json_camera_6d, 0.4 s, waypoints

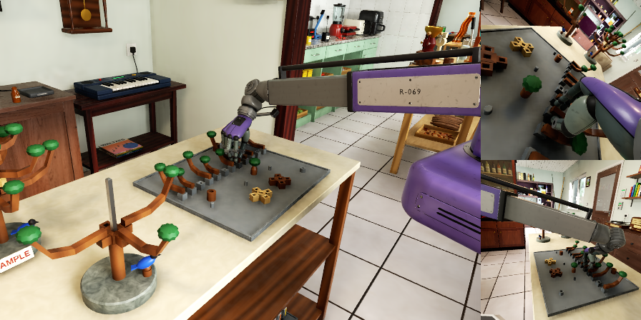R -12 -10 1190, -8 92 37, -58 26 -77, 19, tips 15 31 122, 23 65 123, 7 65 123, -9 32 79, -18 32 71. Base. Camera 531, 5 -91 -42
{"arm": {"position": [-0.012, -0.010, 1.190], "rotation": [0.813, 0.276, -0.513, -0.577, 0.263, -0.773], "gripper": 0.019, "thumb": [0.015, 0.031, 0.122], "index": [0.023, 0.065, 0.123], "middle": [0.007, 0.065, 0.123], "ring": [-0.009, 0.032, 0.079], "little": [-0.018, 0.032, 0.071]}, "base": [0.000, 0.000, 0.000]}

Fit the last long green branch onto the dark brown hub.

{"arm": {"position": [-0.012, -0.010, 1.190], "rotation": [0.813, 0.276, -0.513, -0.577, 0.263, -0.773], "gripper": 0.006, "thumb": [0.015, 0.040, 0.122], "index": [0.024, 0.063, 0.123], "middle": [0.007, 0.057, 0.123], "ring": [-0.009, 0.031, 0.078], "little": [-0.018, 0.032, 0.070]}, "base": [0.000, 0.000, 0.000]}
